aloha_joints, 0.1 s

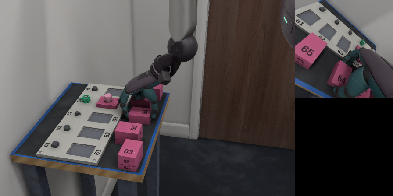R joints 19 79 11 108 -3 -41 -18, 481 -22 12, 0 0 -100, 100 2 0, 56, tips 15 8 124, 24 79 125, 7 80 125, -9 40 61, -21 39 55. Torso joints 887. Base. Camera 260 761 572, 21 -82 -53, -97 -24 -1
[0.330, 1.373, 0.187, 1.880, -0.059, -0.718, -0.317, 0.58, 0.015, 0.008, 0.124, 0.024, 0.079, 0.125, 0.007, 0.080, 0.125, -0.009, 0.040, 0.061, -0.021, 0.039, 0.055, 0.887, 0.000, 0.000, 0.000]

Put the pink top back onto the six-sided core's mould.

[0.330, 1.371, 0.187, 1.882, -0.058, -0.718, -0.317, 0.43, 0.016, 0.019, 0.124, 0.024, 0.074, 0.124, 0.006, 0.074, 0.124, -0.010, 0.040, 0.058, -0.021, 0.040, 0.053, 0.887, 0.000, 0.000, 0.000]
